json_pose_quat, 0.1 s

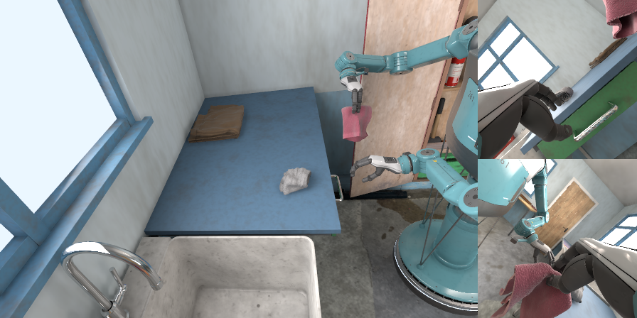R 462 -173 1014, -2 41 -91, -3 91 41, 4, tips 15 32 125, 22 51 126, 4 52 127. L 482 65 868, 68 0 -73, -73 1 -68, 44, tips 15 -17 124, 21 -77 125, 4 -76 125. Base. Camera 699 892 1634, 21 -77 -61, -98 -13 -17
{"right": {"position": [0.462, -0.173, 1.014], "rotation": [0.006, 0.019, -0.978, -0.209], "gripper": 0.004, "thumb": [0.015, 0.032, 0.125], "index": [0.022, 0.051, 0.126], "middle": [0.004, 0.052, 0.127]}, "left": {"position": [0.482, 0.065, 0.868], "rotation": [0.260, -0.655, 0.660, -0.260], "gripper": 0.044, "thumb": [0.015, -0.017, 0.124], "index": [0.021, -0.077, 0.125], "middle": [0.004, -0.076, 0.125]}, "base": [0.000, 0.000, 0.000]}

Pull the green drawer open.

{"right": {"gripper": 0.000, "thumb": [0.020, 0.074, 0.104], "index": [0.017, 0.022, 0.109], "middle": [0.006, 0.035, 0.117]}, "left": {"position": [0.488, 0.055, 0.846], "rotation": [0.265, -0.653, 0.658, -0.265], "middle": [0.004, -0.077, 0.125]}}
